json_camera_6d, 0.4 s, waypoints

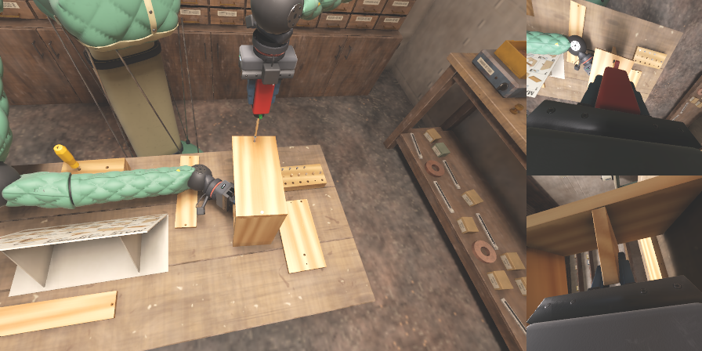R -40 118 804, 82 53 -19, -13 50 85, 16. L -4 -185 609, -13 49 86, 97 -10 21, 42. Base. Camera 868, 13 -51 -85
{"right": {"position": [-0.040, 0.118, 0.804], "rotation": [-0.552, 0.678, -0.485, -0.131, 0.504, 0.853], "gripper": 0.016}, "left": {"position": [-0.004, -0.185, 0.609], "rotation": [-0.189, -0.865, 0.464, 0.973, -0.102, 0.206], "gripper": 0.042}, "base": [0.000, 0.000, 0.000]}

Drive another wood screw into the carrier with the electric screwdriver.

{"right": {"position": [-0.041, 0.119, 0.805], "rotation": [-0.552, 0.678, -0.485, -0.131, 0.504, 0.854], "gripper": 0.000}, "left": {"position": [-0.006, -0.181, 0.615], "rotation": [-0.184, -0.866, 0.465, 0.974, -0.096, 0.207], "gripper": 0.032}, "base": [0.000, 0.000, 0.000]}
